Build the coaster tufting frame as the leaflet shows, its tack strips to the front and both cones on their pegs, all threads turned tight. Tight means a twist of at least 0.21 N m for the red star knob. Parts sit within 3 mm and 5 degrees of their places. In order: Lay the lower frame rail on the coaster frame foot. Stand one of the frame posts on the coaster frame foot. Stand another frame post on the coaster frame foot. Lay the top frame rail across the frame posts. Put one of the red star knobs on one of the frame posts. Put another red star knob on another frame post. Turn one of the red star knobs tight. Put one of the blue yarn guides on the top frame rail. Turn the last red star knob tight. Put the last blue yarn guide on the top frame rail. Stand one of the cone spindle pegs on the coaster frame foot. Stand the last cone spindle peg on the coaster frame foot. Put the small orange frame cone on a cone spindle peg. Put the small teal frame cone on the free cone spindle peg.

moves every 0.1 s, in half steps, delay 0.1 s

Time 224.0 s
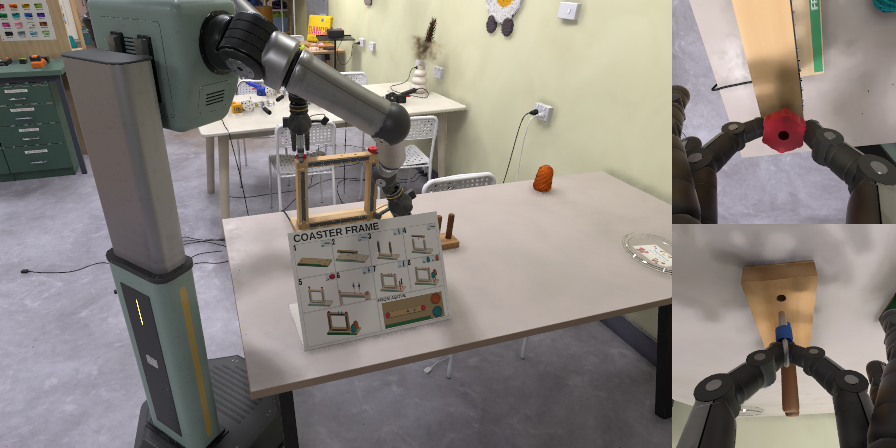C530 R563693585548586515470500596000t500495645i523581644m500505646r477578645e526583512 L467642615501600500497500400024t500522644i523421645m500480646r477422645e410522631

L497500499500522500500
hold
hold
L497498499500502500500t500491497m500514495
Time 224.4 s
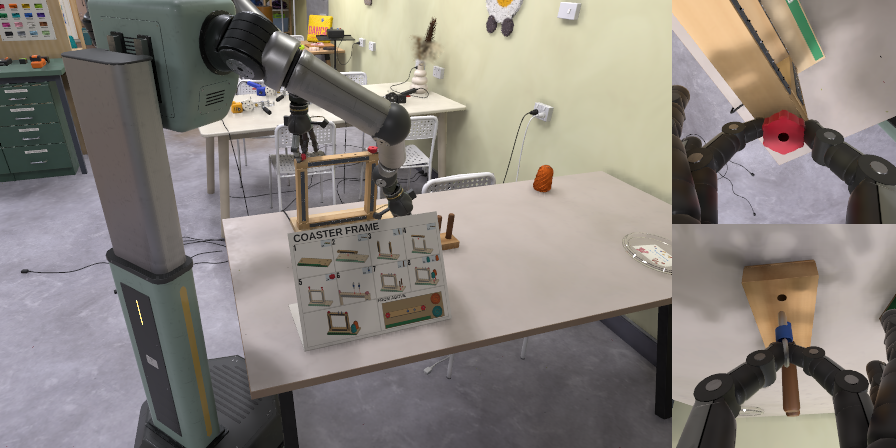C530 R563693585548586515471500596000t500495645i523581644m500505646r477578645e526583512 L467642615501600500469500405024t500522644i523421645m500480646r477422645e411520630

Lt500501500m500501500
Lm500499500
hold
Lt500500499m500499500
L496498500t500501500m500499500
L496484500t500505500i500498499m500495500r500498499
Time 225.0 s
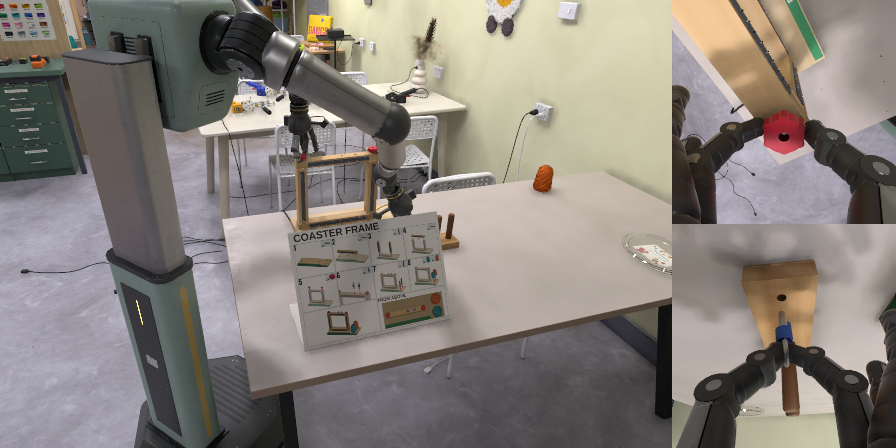C530 R563693585548586515471500596000t500495645i523581644m500505646r477578645e526583512 L467642615501600500469500405028t500524644i523421645m500478646r477422645e411520630

L496466500t500510500i500488493m500490500r500488493
L496444498500500496500t500512500i500484490r500483491
L495428499501500490500t500507501i500484489m500494501r500484490
L493410500505500476500t500502501i500488491r500488491
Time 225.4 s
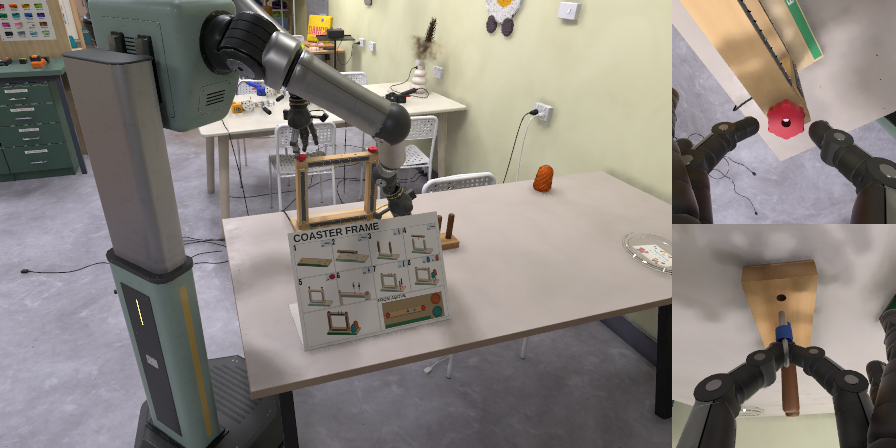C530 R563693585548586515471500596000t500495645i523581644m500505646r477578645e526583512 L467636615503600500468501405044t500532644i523411640m500471646r477412640e409515630

L491396500506500462500i500492494r500496496
L490394499505500453500t500499500i500495496
L490396499506500450500i500497498
L492404498507500459500r500495496
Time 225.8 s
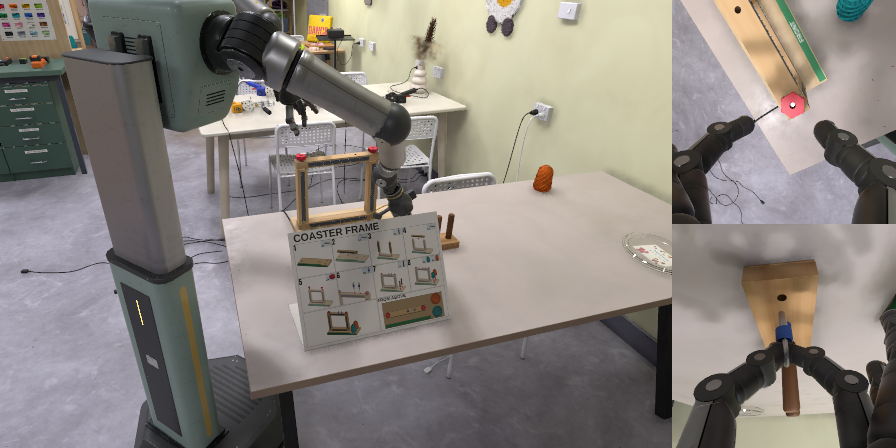C530 R563693585548586515471500596000t500495645i523581644m500505646r477578645e526583512 L467614615528596504470513405048t500534645i523399631m500468647r477406636e391500637

L496412498504500468500i500499499
L499446498501500481500
Lr500496497
Lr500496496
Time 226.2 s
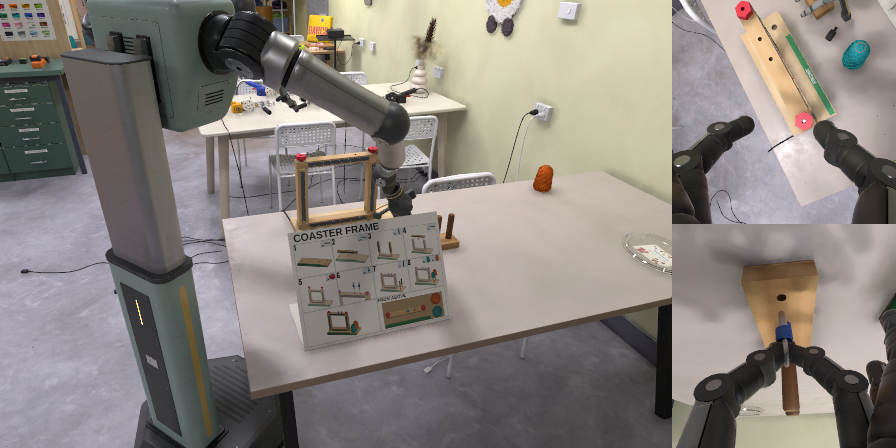C530 R563693585548586515471500596000t500495645i523581644m500505646r477578645e526583512 L467596615551586508475523406048t500534645i523398629m500468647r477403634e376493640

L497500499r500496496
R496490500499498498500 Lr500496497
R488456507500488500500
R479420516502474499500
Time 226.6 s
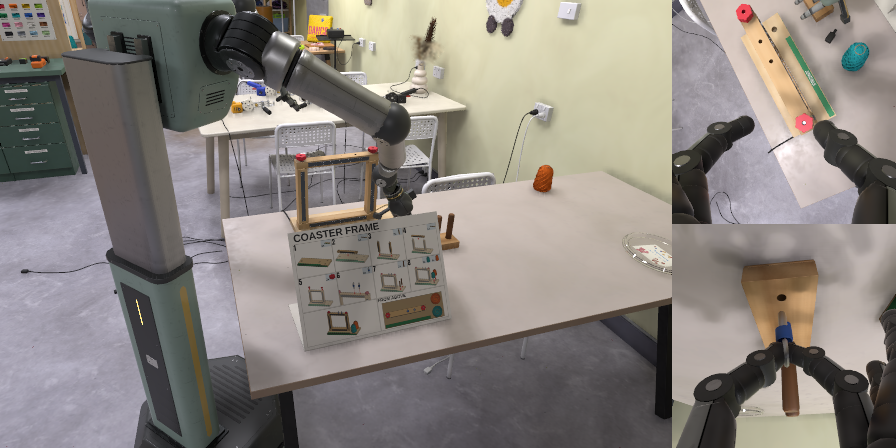C530 R563693585548586515470501595000t500495645i523581644m500505646r477578645e526583512 L467596615551586507475523406048t500534645i523397629m500468647r477399630e375493640

R471398526502458499500
R462392531503448501500
R457392538503440501500
R451398544503434501500
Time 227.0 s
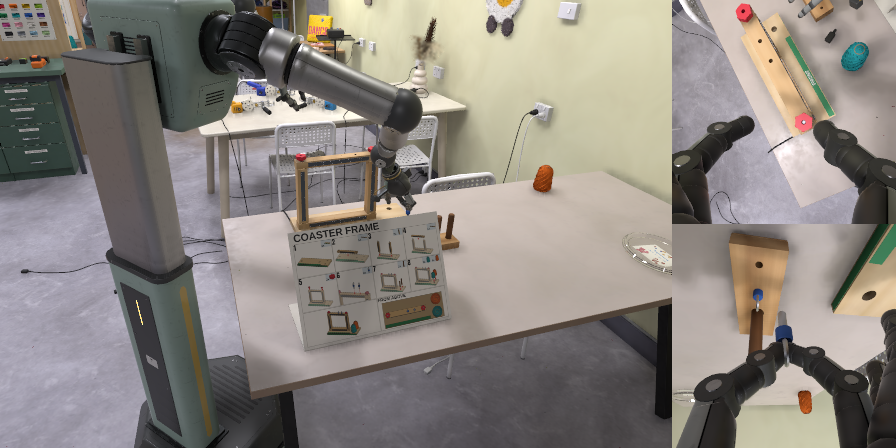C530 R557673591542586529444499583000t500495645i523581644m500505646r477578645e531572503 L467596615551586507475523406048t500534645i523397629m500468647r477397629e375493640

R445402550503430501500
R441410554501428502500e511458499
R439416558501428502500
R434420563501428502500
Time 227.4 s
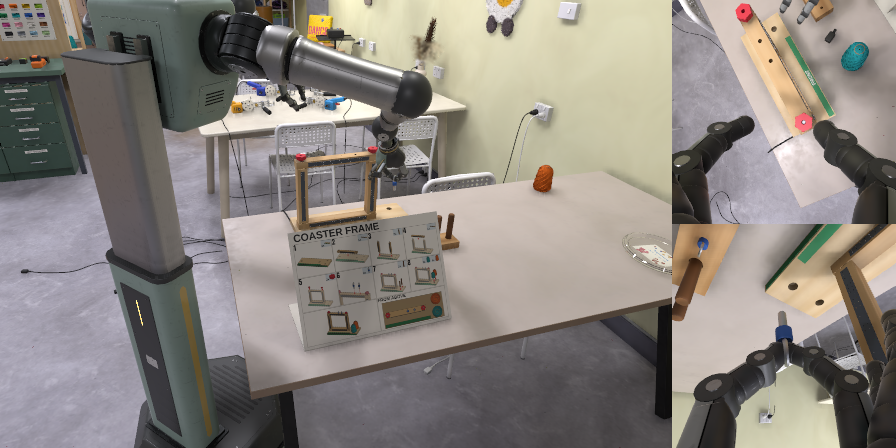C530 R545652601521586547410498544000t500495645i523581644m500505646r477578645e534561498 L467596615551586507475523406048t500534645i523397629m500468647r477397629e375493640

R431424565501430502500
R429426568501434502500
R427432569501442502500
R427440569501448502500
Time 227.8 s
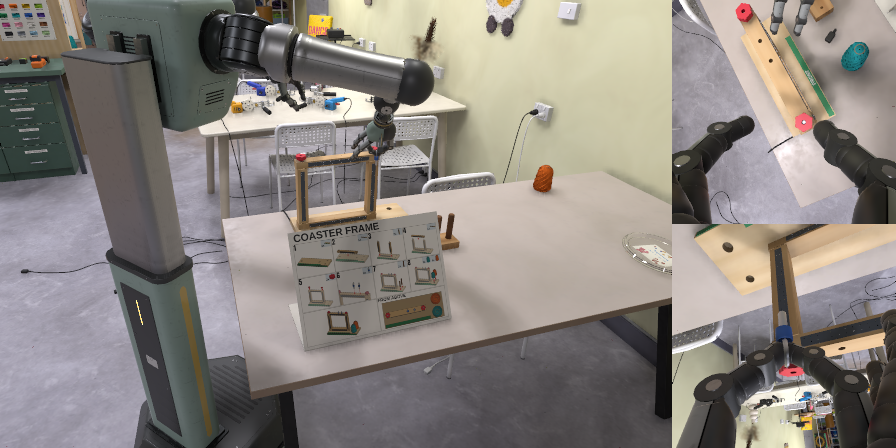C530 R530636615495586551400497494000t500495645i523581644m500505646r477578645e536557506 L467597615550586507475523406048t500533645i523397629m500468647r477397629e375493640

R439466558499462503500
R453490543498476501500e494494559
R472500520500488500500
hold
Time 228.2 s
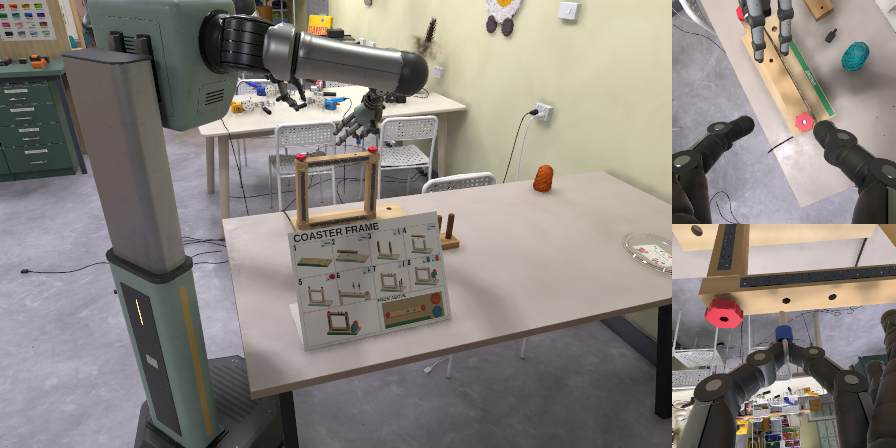C530 R517629628478586547407496465000t500495645i523581644m500505646r477578645e535555521 L467597616551586507475523406048t500534645i523397629m500468647r477397629e375493640

hold
hold
R497514499499502498500
R497526499498504497500
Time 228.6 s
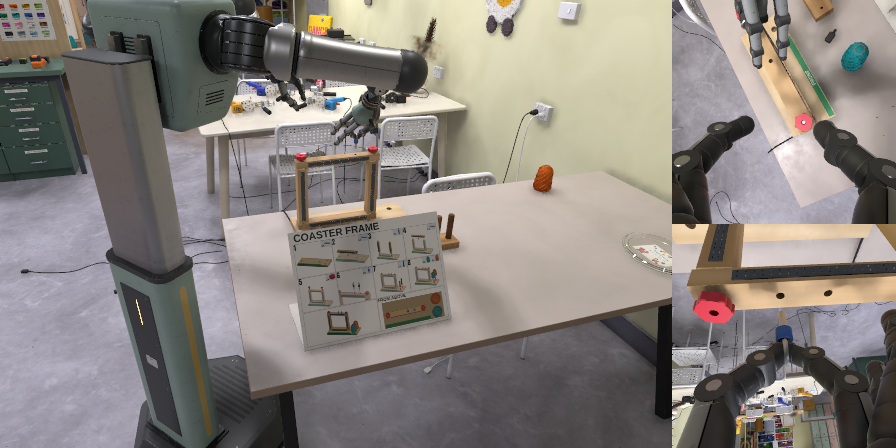C530 R516629629477585547407496463000t500495645i523581644m500505646r477578645e535555522 L467596615551586507475523406048t500534645i523397629m500468647r477397629e375493640

R496518498
hold
R496498498
hold
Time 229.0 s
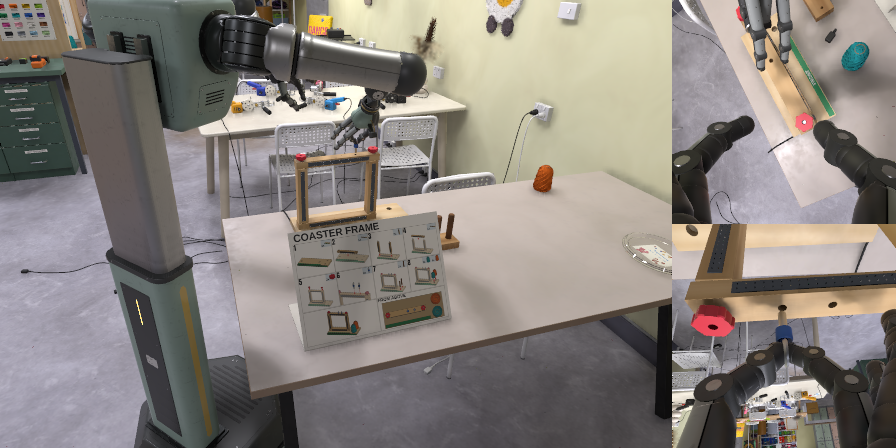C530 R516632629479586547407497464000t500495645i523581644m500505646r477578645e535557522 L467597615551586507475523406048t500534645i523397629m500468647r477397629e375493640

hold
hold
R497498502
hold
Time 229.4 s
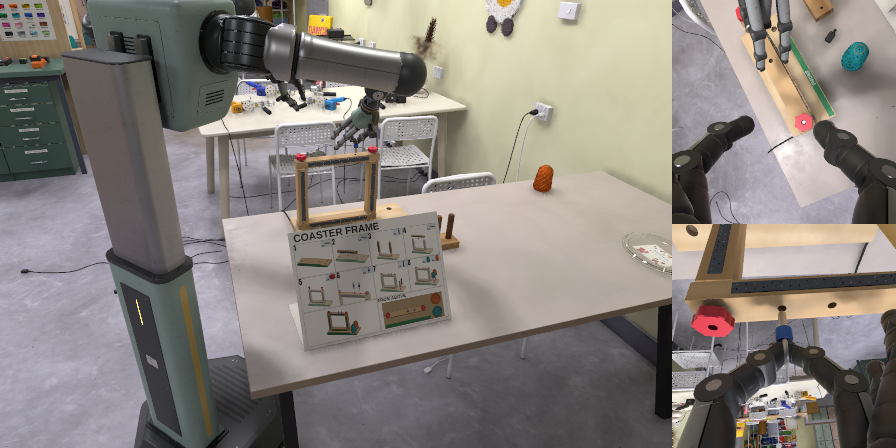C530 R516632629479586547407497465000t500495645i523581644m500505646r477578645e535557522 L467596615551586507475523406048t500533645i523397629m500468647r477397629e375493640

hold
hold
R495500499
R495502499
R497506499
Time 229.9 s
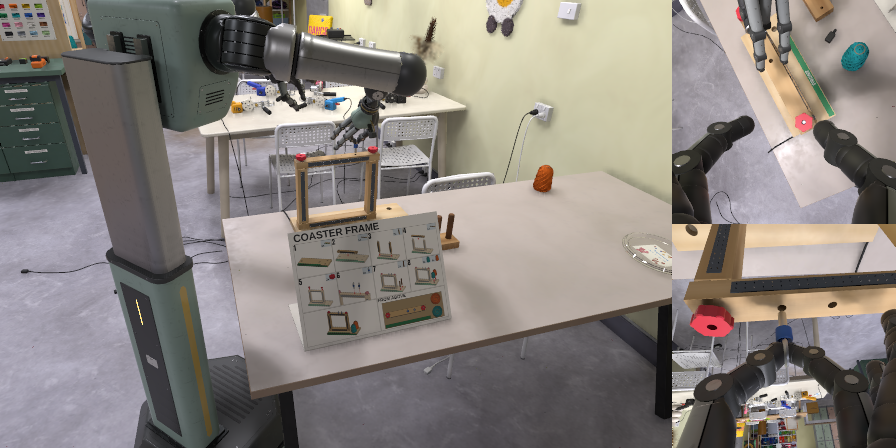C530 R516633629479586547407497465000t500495645i523581644m500505646r477578645e535557522 L467596615551586507475523406048t500533645i523397629m500468647r477397629e375493640

R497508499
R497510499
R497508499
R497504499
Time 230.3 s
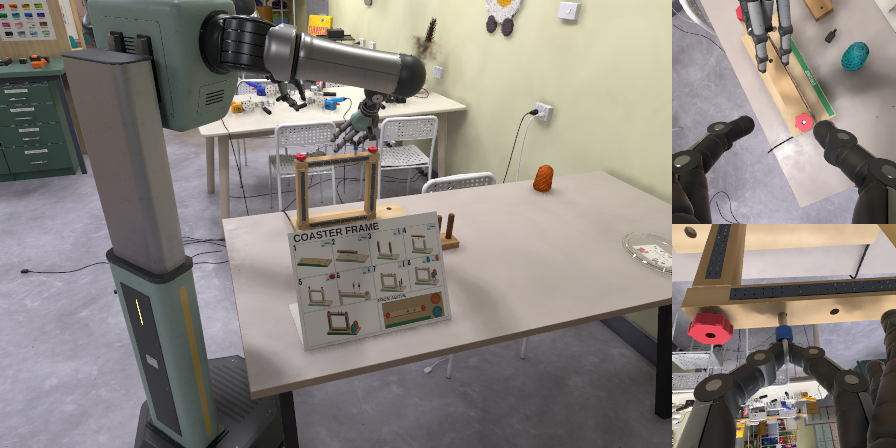C530 R516635629479586547407497464000t500495645i523581644m500505646r477578645e534558522 L467596615551586507475523406048t500533645i523397629m500468647r477397629e375493640

hold
hold
hold
R496508498503500501500
R496516498504502502500
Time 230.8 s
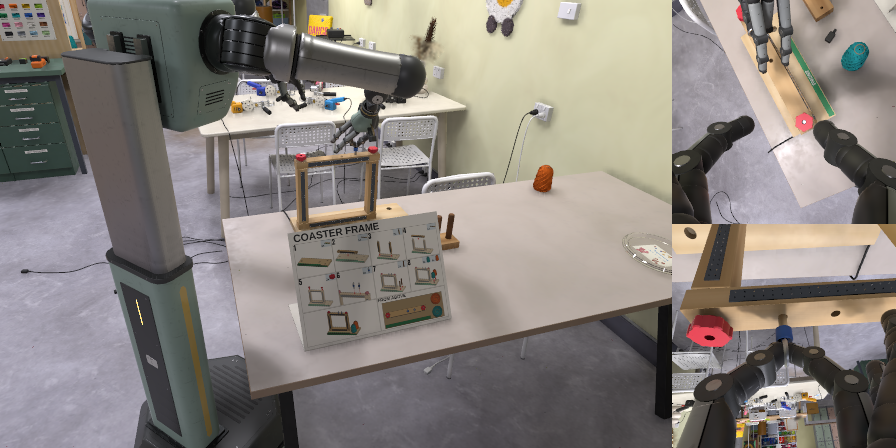C530 R516636629479586547407497464000t500495645i523581644m500505646r477578645e534558522 L467596615551586507475523406048t500533645i523397629m500468647r477397629e375493640

R498516497503502501500
R499510498
R496506498
hold
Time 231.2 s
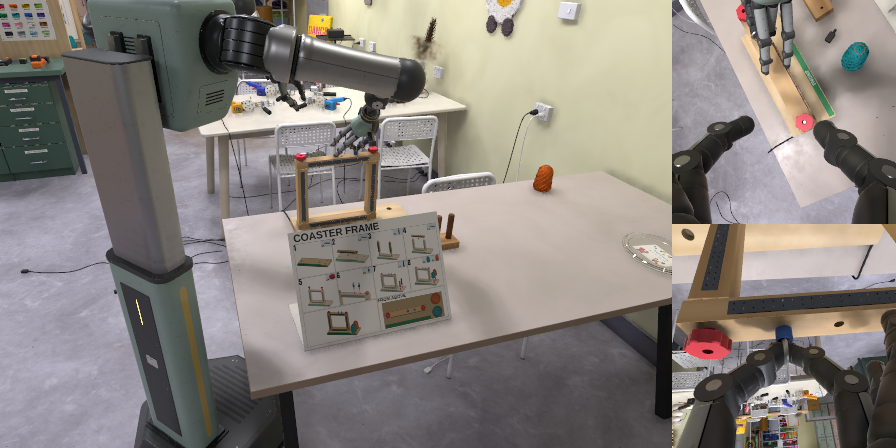C530 R516639628479585548406497465000t500495645i523581644m500505646r477578645e534560521 L467596615551586507475523406048t500533645i523397629m500468647r477397629e375493640

R496500500
hold
Rt500507496i500499500
Rt500503498i500505497m500494497r500506497
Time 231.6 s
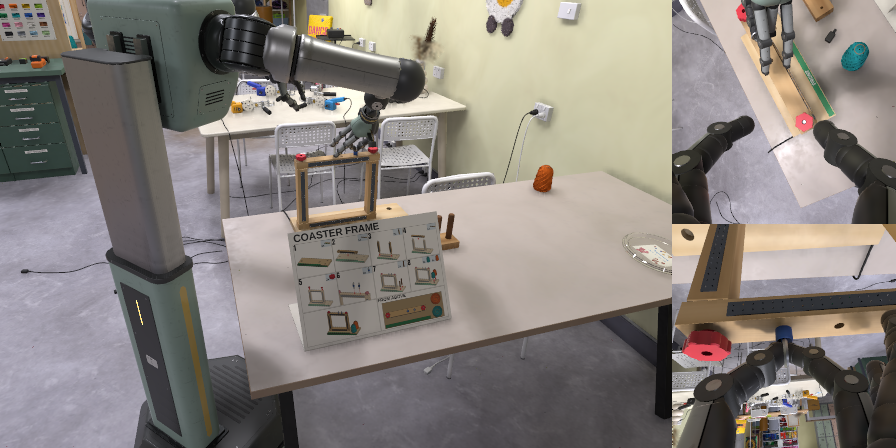C530 R516639629479585548406497465000t500495645i523581644m500505646r477578645e534560521 L467596615551586507475523406048t500533645i523397629m500468647r477397629e375493640

Rt500495500i500513492m500503500r500514492
Rt500489500i500514492m500510501r500518490
Rt500488501i500513491m500511502r500516489
Rt500492501i500511491m500512502r500513490
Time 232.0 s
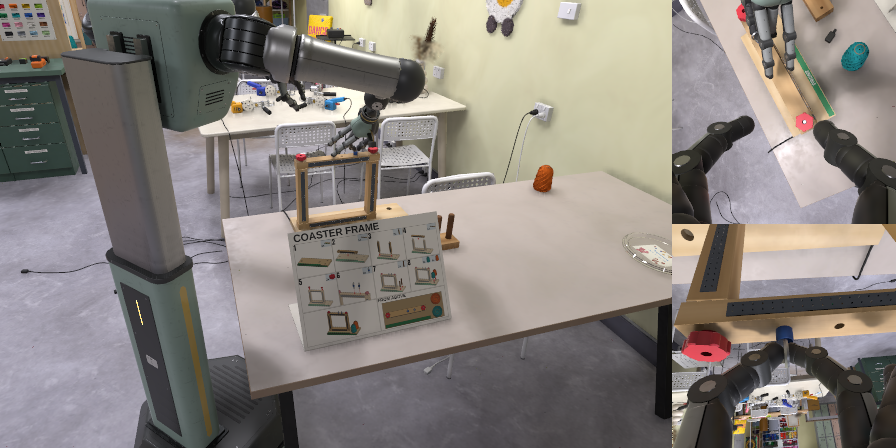C530 R516639629479585548406497465001t500489644i523594637m500508645r477593637e534560521 L467596615551586507475523406048t500533645i523397629m500468647r477397629e375493640

R496498498i500505496m500510502
R499488494t500499500i500506494m500504501
R503476489i500506494m500499500
R505464481i500504496
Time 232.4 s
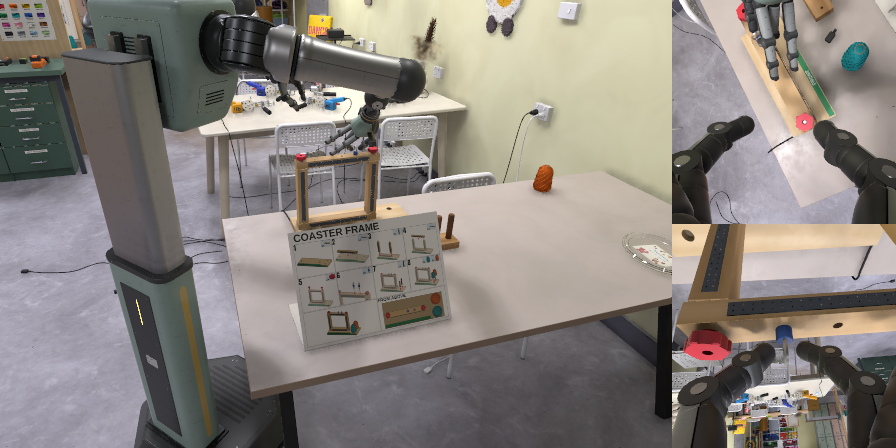C530 R516638628479585548406497465016t500484645i523599632m500518647r477602629e534560521 L467597615551586507475523406048t500533645i523397629m500468647r477397629e375493640

R507460475i500502498
R504472484
hold
Ri500502498
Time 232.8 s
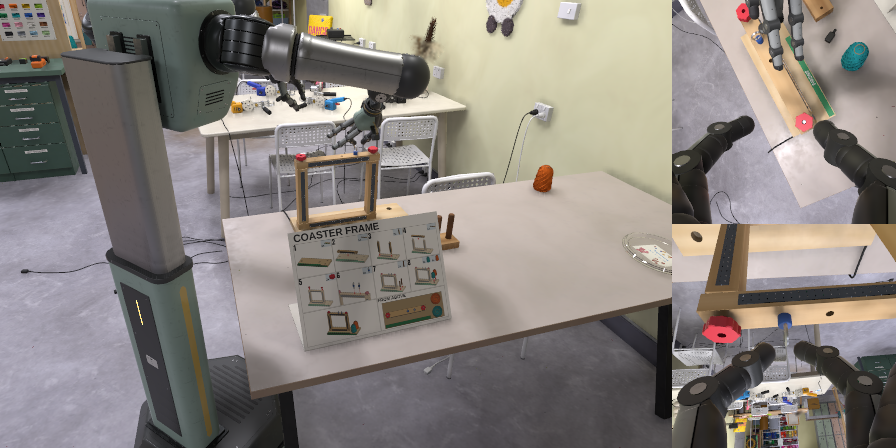C530 R518632624479585549406497465014t500484645i523598633m500516647r477602629e535557516 L467596615551586507475523406048t500534645i523397629m500468647r477397629e375493640

Ri500505496
R500500496500502500500t500498500m500501500
R523514475500512500500t500496500m500503500
R551528452500526500500t500496500 L496498498
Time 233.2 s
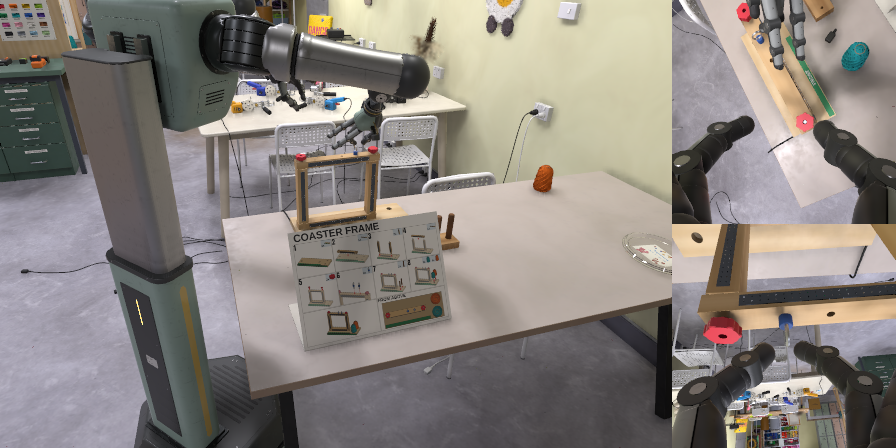C530 R519633624480585549406497467015t500483645i523600631m500516647r477602629e535557516 L467597616551586507475523406048t500533645i523397629m500468647r477397629e375493640

R568538438500540500500i500502498
R572544433499550498500
R572548433499558498500
R572550433499564498500i500502498
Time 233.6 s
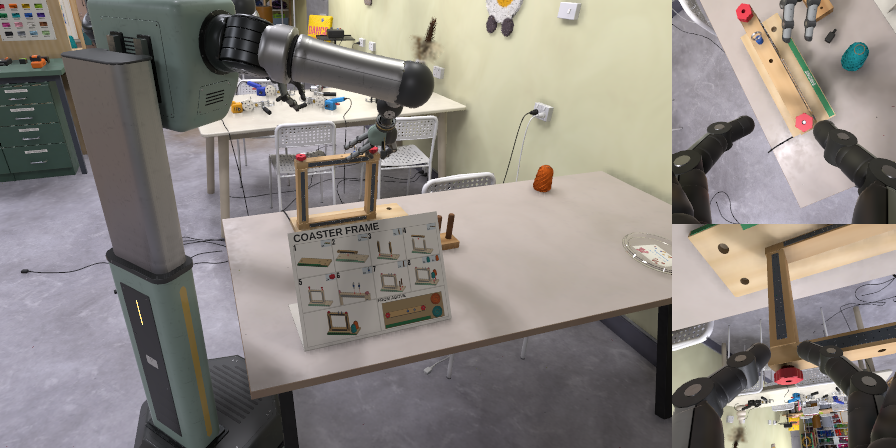C530 R535642610497585552400497499021t500480645i523601631m500519647r477602629e535558503 L467596615551586507475523406048t500533645i523397629m500468647r477397629e375493640

R570552437499568498500i500503497e494508469
R567558439497570499500e496510484
R562566444497572499500e496520500
R562576446496572498500
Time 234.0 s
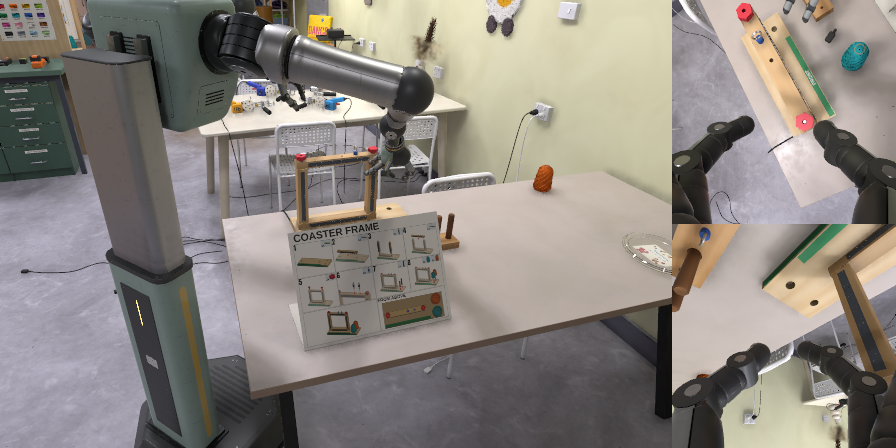C530 R551654597523586546413497549021t500480645i523601631m500519647r477602629e534560495 L467596615551586507475523406048t500534645i523397629m500468647r477397629e375493640

R547584457496568498500
R535596469496564498500
R528604480496558498500
R524602489497552499500
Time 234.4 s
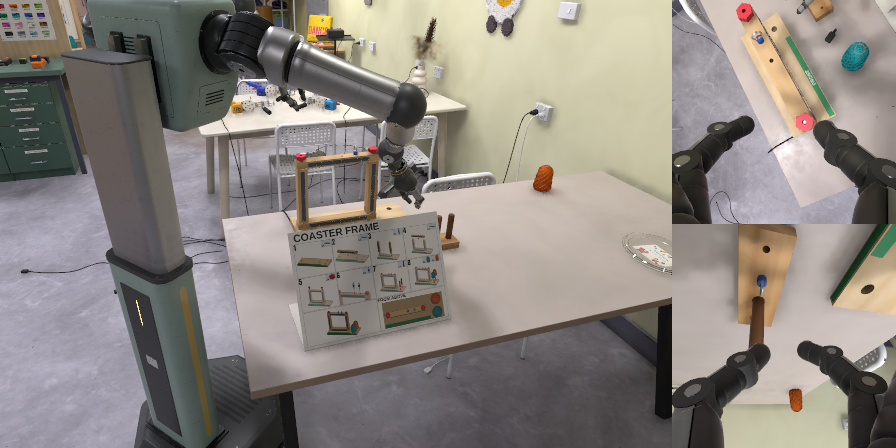C530 R562674588542587527447500585021t500480645i523601631m500519647r477602629e532569501 L467596615551586507475523406048t500534645i523397629m500468647r477397629e375493640

R520586498497538499500
R517564502499524498500
R510532501499512498500
R500510500
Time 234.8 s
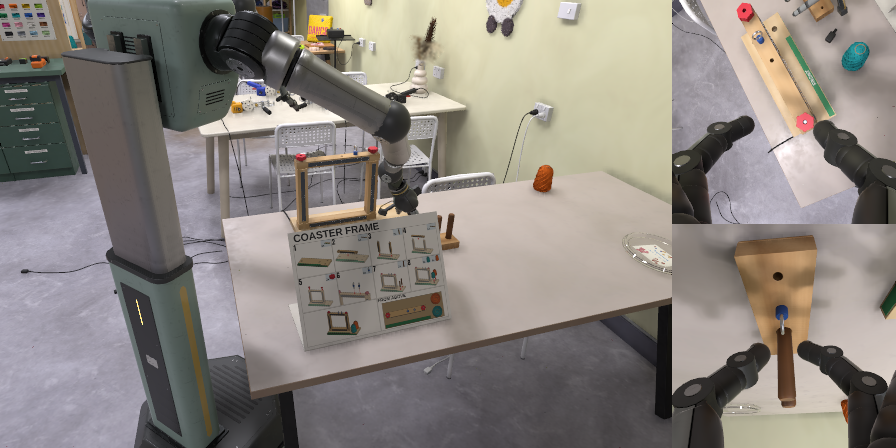C530 R568692587548587514470501596021t500480645i523601631m500519647r477602629e527582513 L467597616551586507475523406048t500533645i523397629m500468647r477397629e375493640

R497498499500500500500
R497496499
R498500501
R509518504502500499500e494508522
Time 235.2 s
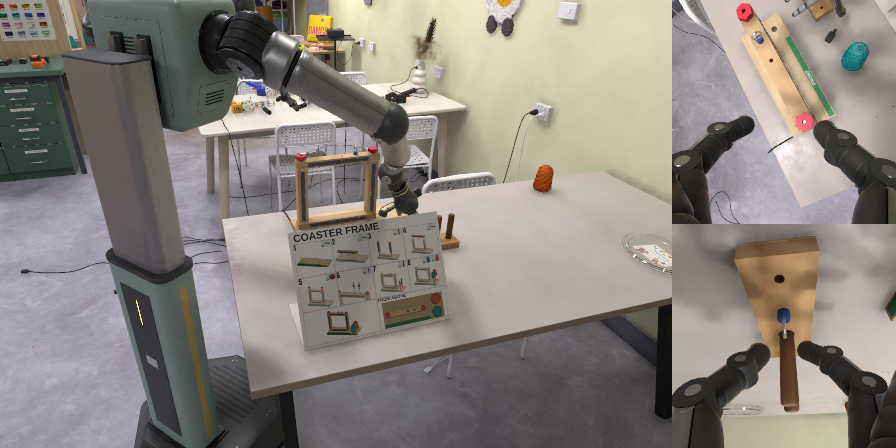C530 R568692587548587514471501596021t500480645i523601631m500519647r477602629e526583514 L467596615551586507475523406048t500534645i523397629m500468647r477397629e375493640

R519536505502502499500
R520538507
R515530505
R511520503
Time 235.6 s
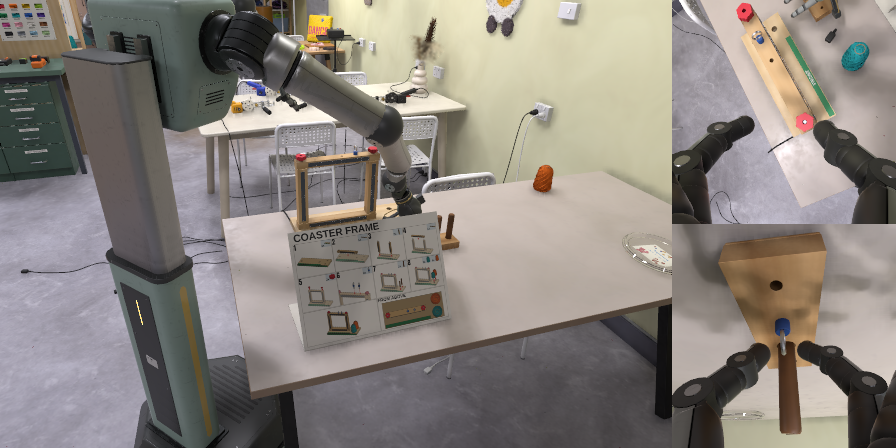C530 R572700588548586513472501596021t500480645i523601631m500519647r477602629e523587520 L467597615551586507475523406048t500533645i523397629m500468647r477397629e375493640

R505514501
R502506499
hold
hold
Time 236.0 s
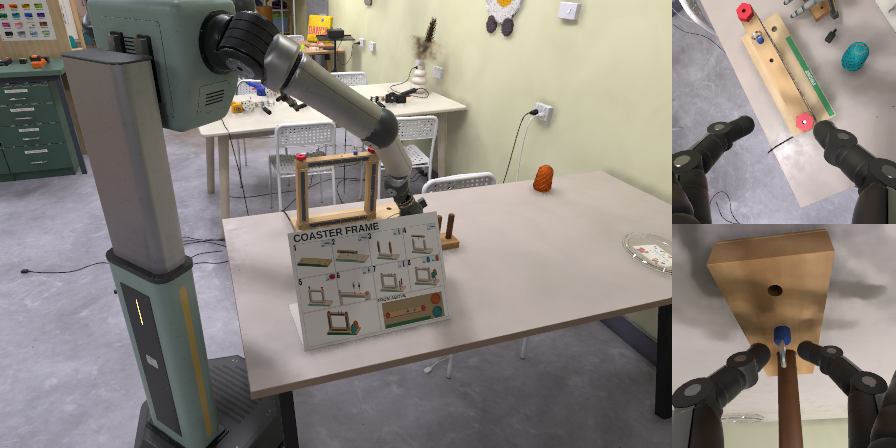C530 R574703589548586514472501596021t500480645i523601631m500519647r477602629e521589523 L467596615551586507475523406048t500534645i523397629m500468647r477397629e375493640

R497498499
Rt500502500i500502498m500498500
Rt500505500m500494500
Rt500505500
Rt500505500m500494500
Rt500505500m500494500
Rt500505500m500494500
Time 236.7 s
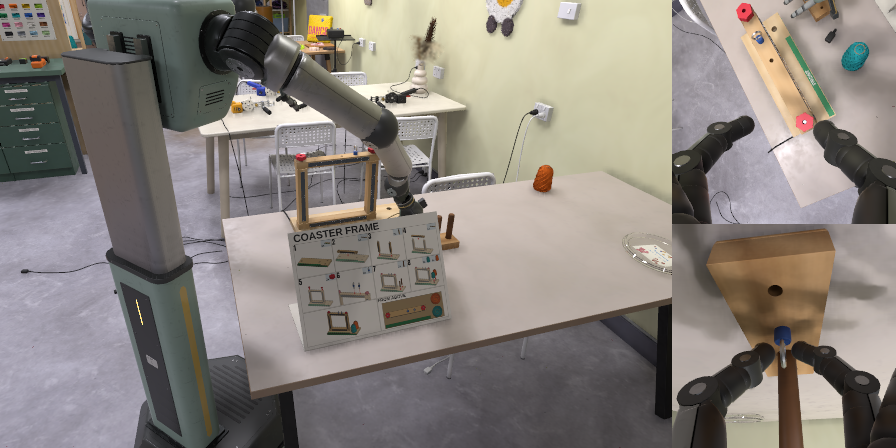C530 R574703589549586514472501596011t500484645i523600632m500513647r477602629e521589523 L467596615551586507475523406048t500533645i523397629m500468647r477397629e375493640

Rt500505500m500494500
Rt500505500m500494500
R497494499t500505500
R497484499t500501500m500498499
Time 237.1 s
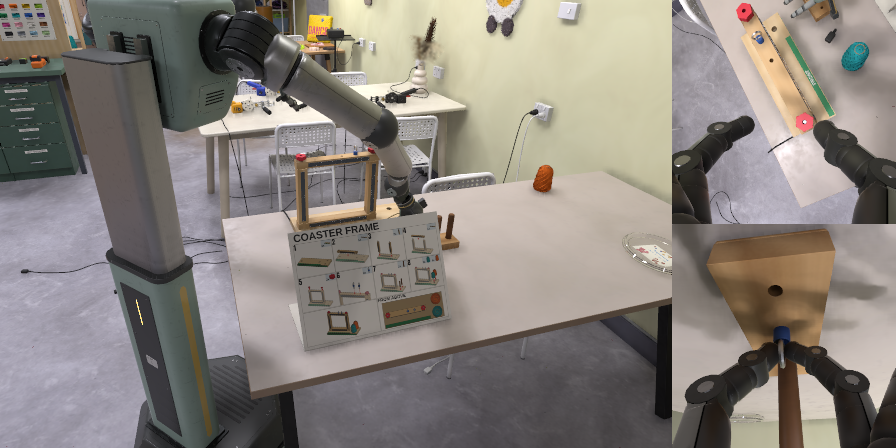C530 R574703589549586514472501596000t500489645i523600632m500507647r477602629e521589523 L467597615551586507475523406048t500533645i523397629m500468647r477397629e375493640

R497470499t500503498i500502498m500493496r500498501
R499454498t500506497i500498501m500488494r500494505
R497446499i500495504m500487494r500494505
R499462498t500507497i500494505r500494505
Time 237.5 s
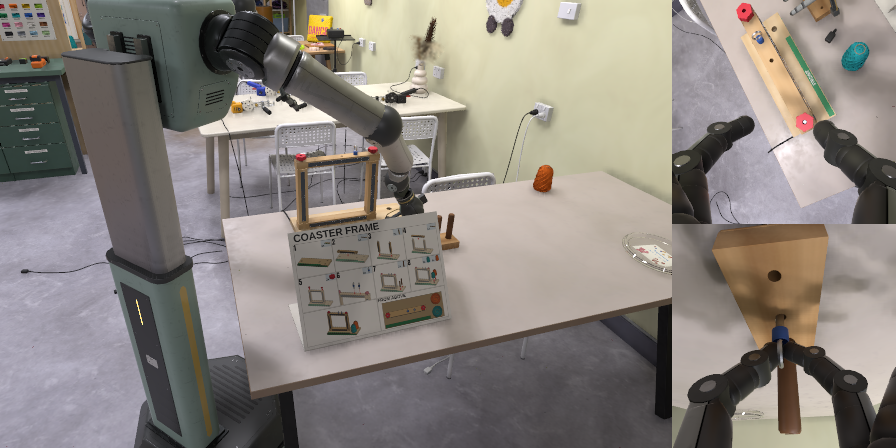C530 R573697589549586514472500596000t500491645i523598633m500505647r477600631e524586520 L467597615551586507475523406048t500534645i523397629m500468647r477397629e375493640

R497484499t500503499i500496503m500495498r500494505
Rt500504498m500494497r500493505
Rr500493504
R498492501r500493504
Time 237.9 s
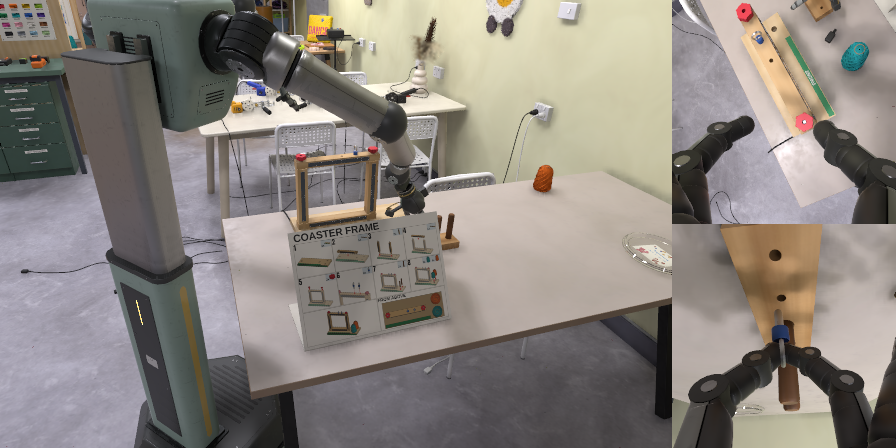C530 R573693589549586514472500596000t500492644i523591638m500502645r477593637e525584518 L467596615551586507475523406048t500533645i523397629m500468647r477397629e375493640

R494456501502492499500i500499501r500493504
R491416500502484499500
R491390500502476499500r500495503e533436449
R489382501504470500500t500505498m500492497r500495502e529430446 Le504496495
